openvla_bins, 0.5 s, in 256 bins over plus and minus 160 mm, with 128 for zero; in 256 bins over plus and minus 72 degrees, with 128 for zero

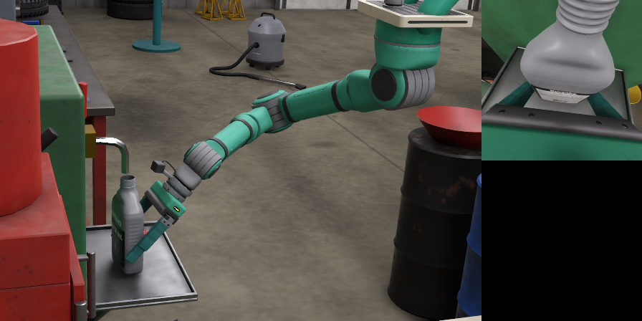R -275 202 1900, -68 74 -2, -39 -33 86, 115. Camera 900, 6 -94 -34

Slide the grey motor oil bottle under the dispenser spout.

123 125 133 127 135 131 255
